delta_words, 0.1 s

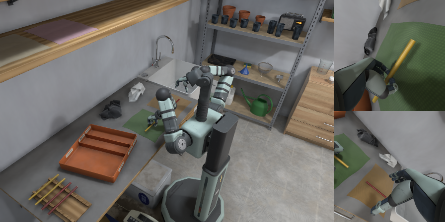R 137 934 1446, -1 100 -1, -77 -1 64, 81, tips 13 -10 103, 18 89 104, 3 90 105, -11 90 102. L -76 1174 1294, -11 98 -19, 85 -1 -53, 2, tips 15 -28 90, 15 -47 92, 6 -37 54, -8 -36 48. Base. Camera 2039, 2 62 78, 100 -3 0

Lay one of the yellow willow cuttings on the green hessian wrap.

R right 0 L down 5 close 2t501496498i500504498m500500500r500500500 B500500500
